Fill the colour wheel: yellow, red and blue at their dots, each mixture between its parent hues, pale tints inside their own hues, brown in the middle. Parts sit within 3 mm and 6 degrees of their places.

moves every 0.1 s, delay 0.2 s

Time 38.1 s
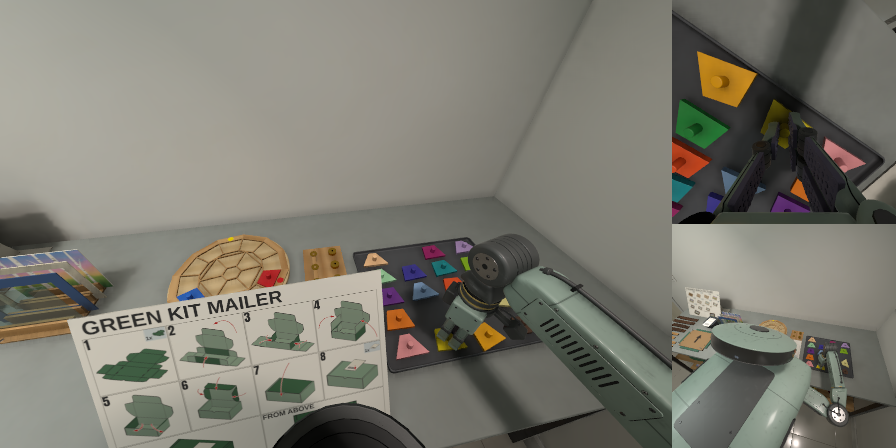C540 R565628314500600500428500430011e592578229

hold
hold
R500489500
R499479500500502500500
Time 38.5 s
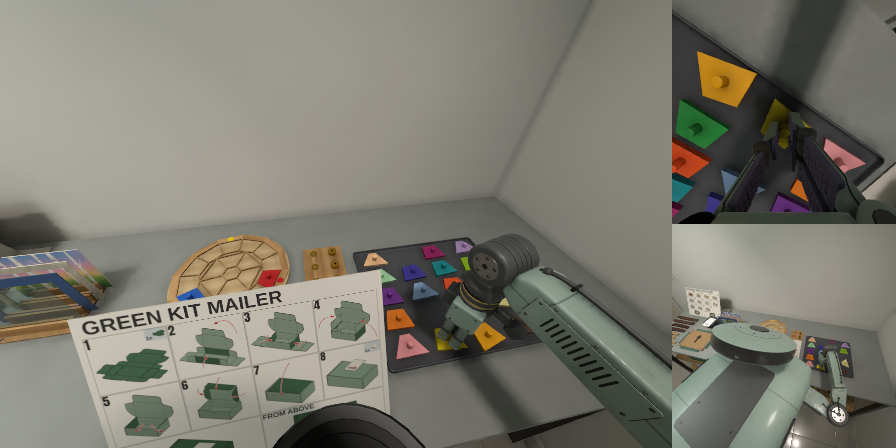C540 R565628314500600500428500430010e592578229

R497472503500506500500e501483505
R496473505500512500500e499468505
R497483504500529500500e496460501
R499493501500546500500e495468497
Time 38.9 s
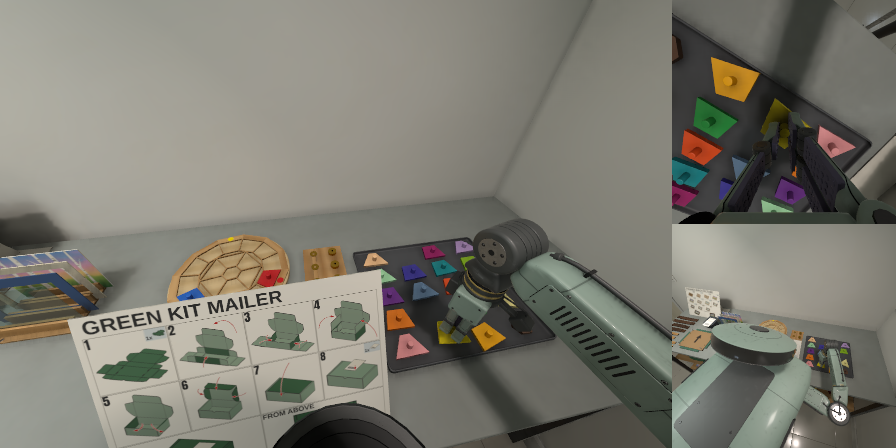C540 R564619315500600500424500435010e592574230

R500499500500554501500e496481496
R500500500501555501500
R500500500500556500500
R498499502500554500500
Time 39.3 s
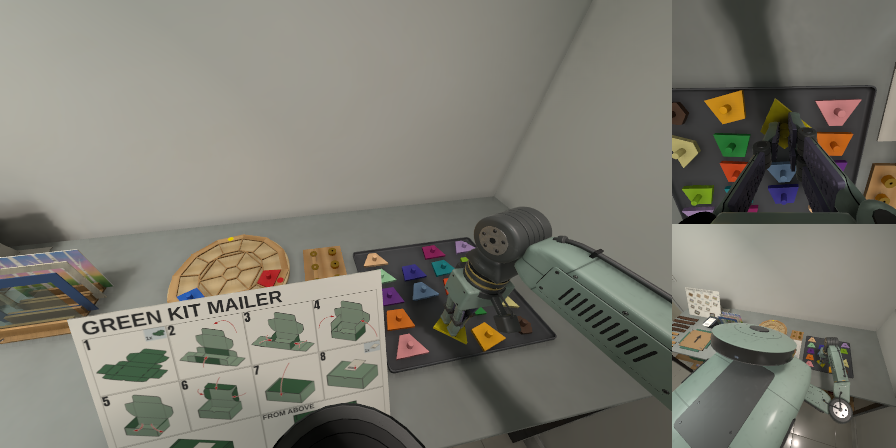C540 R564616316500600500400500494010e590561230

R488495512500540500500
R476492524500526500500
R468493534500519500500
R463496538501519500500
